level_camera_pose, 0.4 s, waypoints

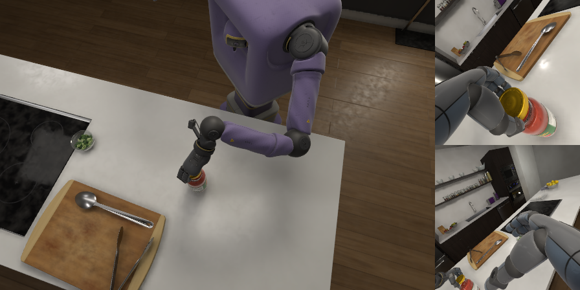R -152 495 726, 12 45 -89, -99 0 -14, 83, tips 17 -11 104, 26 92 107, 7 92 107. L -95 794 251, 0 100 0, 60 0 80, 53, tips 17 -7 106, 26 -75 106, 7 -75 106. Camera 982, -1 92 40, 100 1 0
R462624431512545411401500486083t500500500i500500500m500500500 L476698313500600500560500580053t500500500i500500500m500500500

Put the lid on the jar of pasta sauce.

R462624432 L476699312501600501560499580038t503482499i500512499m500506500
